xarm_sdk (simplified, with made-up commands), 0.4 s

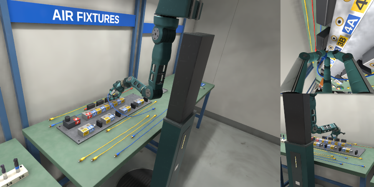R 479 -32 100, 38 38 -84, -91 32 -27, 9, tips 0 -14 152, 8 4 150, -13 7 152. Base. Camera -395 875 730, 50 -76 -41, -80 -59 12
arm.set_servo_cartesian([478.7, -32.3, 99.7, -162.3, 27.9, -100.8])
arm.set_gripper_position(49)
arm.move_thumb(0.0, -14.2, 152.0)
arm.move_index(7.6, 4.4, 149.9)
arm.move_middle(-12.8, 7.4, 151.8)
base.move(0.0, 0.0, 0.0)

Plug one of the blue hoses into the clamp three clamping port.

arm.set_servo_cartesian([478.7, -32.4, 94.6, -162.1, 27.5, -100.6])
arm.set_gripper_position(0)
arm.move_thumb(0.0, -11.4, 150.8)
arm.move_index(8.0, 4.3, 150.1)
arm.move_middle(-9.6, 5.3, 150.5)
base.move(-0.1, 0.0, 0.0)
